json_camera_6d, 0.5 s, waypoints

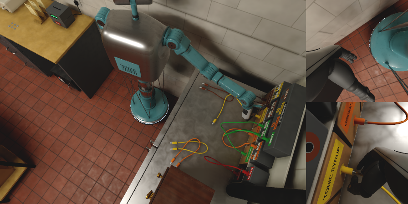R 668 81 1209, 80 5 60, -39 81 45, 11, tips 17 29 106, 17 66 108, 6 44 80. L -237 -298 1899, -24 91 35, -16 32 -94, 96, tips 15 12 123, 21 -106 124, 4 -106 125. Base. Camera 2282, -5 -39 -92
{"right": {"position": [0.668, 0.081, 1.209], "rotation": [0.459, 0.590, -0.664, -0.387, 0.806, 0.449], "gripper": 0.011, "thumb": [0.017, 0.029, 0.106], "index": [0.017, 0.066, 0.108], "middle": [0.006, 0.044, 0.080]}, "left": {"position": [-0.237, -0.298, 1.899], "rotation": [0.958, 0.280, -0.064, -0.156, 0.317, -0.936], "gripper": 0.096, "thumb": [0.015, 0.012, 0.123], "index": [0.021, -0.106, 0.124], "middle": [0.004, -0.106, 0.125]}, "base": [0.000, 0.000, 0.000]}

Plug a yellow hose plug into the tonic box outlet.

{"right": {"position": [0.668, 0.081, 1.211], "rotation": [0.460, 0.592, -0.662, -0.389, 0.804, 0.450], "gripper": 0.002, "thumb": [0.017, 0.033, 0.106], "index": [0.019, 0.057, 0.108], "middle": [0.006, 0.044, 0.075]}, "left": {"position": [-0.237, -0.298, 1.899], "rotation": [0.958, 0.280, -0.064, -0.155, 0.317, -0.936], "gripper": 0.096, "thumb": [0.015, 0.012, 0.123], "index": [0.021, -0.106, 0.124], "middle": [0.004, -0.106, 0.125]}, "base": [0.000, 0.000, 0.000]}
